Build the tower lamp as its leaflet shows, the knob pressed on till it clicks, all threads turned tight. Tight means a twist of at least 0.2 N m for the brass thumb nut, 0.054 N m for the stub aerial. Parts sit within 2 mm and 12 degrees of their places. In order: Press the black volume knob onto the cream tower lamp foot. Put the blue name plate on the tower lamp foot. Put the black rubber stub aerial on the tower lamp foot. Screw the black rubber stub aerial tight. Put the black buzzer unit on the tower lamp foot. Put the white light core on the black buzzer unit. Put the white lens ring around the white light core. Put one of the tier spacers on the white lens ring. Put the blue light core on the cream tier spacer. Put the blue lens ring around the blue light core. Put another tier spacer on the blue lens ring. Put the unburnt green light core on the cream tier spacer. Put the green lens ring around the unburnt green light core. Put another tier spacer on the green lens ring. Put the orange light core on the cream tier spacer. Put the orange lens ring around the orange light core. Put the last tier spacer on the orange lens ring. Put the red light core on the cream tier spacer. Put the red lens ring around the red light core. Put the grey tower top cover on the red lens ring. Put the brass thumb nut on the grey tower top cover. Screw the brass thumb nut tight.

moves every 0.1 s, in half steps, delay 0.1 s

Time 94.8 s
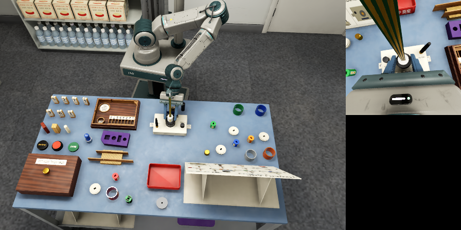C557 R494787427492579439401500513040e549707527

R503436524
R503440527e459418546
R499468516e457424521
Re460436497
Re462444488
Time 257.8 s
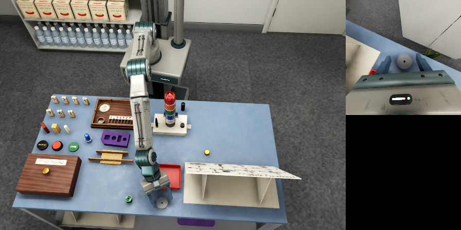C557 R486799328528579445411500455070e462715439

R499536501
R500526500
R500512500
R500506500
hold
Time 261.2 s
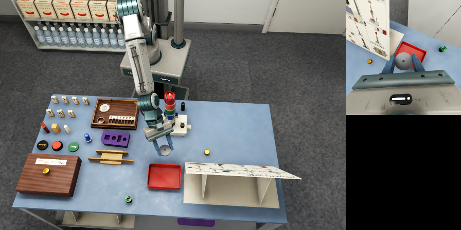C557 R490760375529578445411500454045e457663478

R509432589e514446598
R508434590e511452601
R507434592
R507434592
R508438593
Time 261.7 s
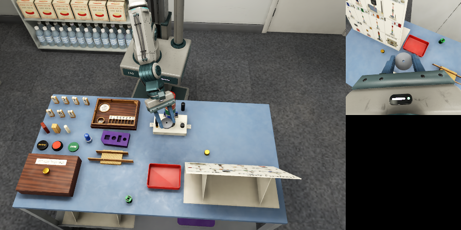C557 R492743399529578445411500454045e460651505

R507442595501498501500
R508448596
R508458587
R507470573
R504484552
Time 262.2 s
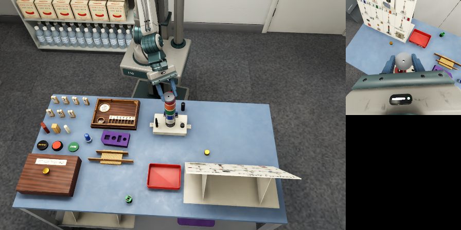C557 R494731422528579445412499453045e464648532

R502492534
R502496518
R502498510
hold
hold
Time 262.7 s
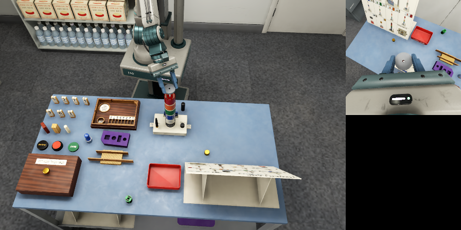C557 R495730427529579446412500453045e464648538

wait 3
R501508499
R501516499
R501522499
R500522497
R500518497
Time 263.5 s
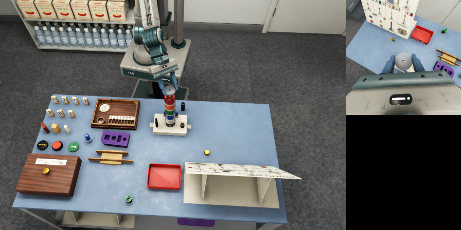C557 R495733426529579446412500453045e464648536

R500514500
hold
hold
hold
R500508500
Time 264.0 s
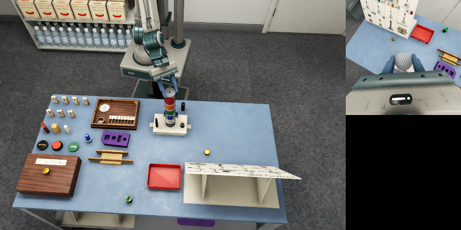C557 R495736426529579446412500453045e464648535

R499518501
R499522501
R499518501
R499512501
hold
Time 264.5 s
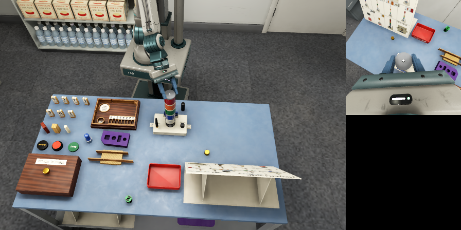C557 R495740426529579445412500453045e463648532

R499502501
hold
hold
R499502501500500500516
hold
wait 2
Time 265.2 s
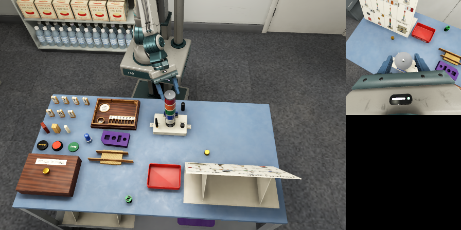C557 R495740426529579445412500453061e463648532

R500492500
R499480499
R504470496501498501485
R511466491504494501500
R522478482506486503500
R534500474509478505500
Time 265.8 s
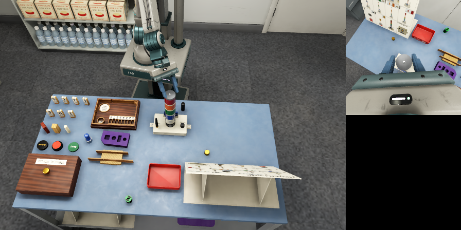C557 R496734425530580448413500451046e463648532

R546522463512468508500
R557538454513458512500
R560552451515450513500
R562566451515446516500
R560576454514446518500
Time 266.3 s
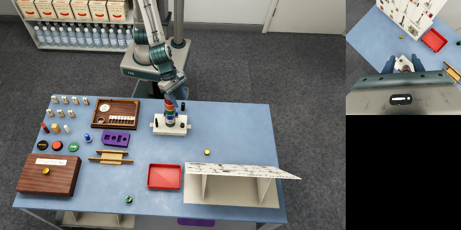C557 R509743415536588469435500424046e463651503

R554584457511448521500
R549586460508448521500
R547588462507448522500
R547590462505448521500
R547590462504448522500
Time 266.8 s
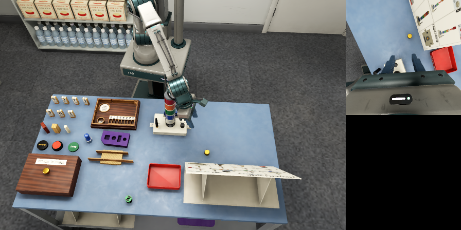C557 R522765404527596494477500403046e471668473

R545588462501448523500
R545586462498450523500
R540580464495454520500
R536570468495458517500
R528556474495466514500
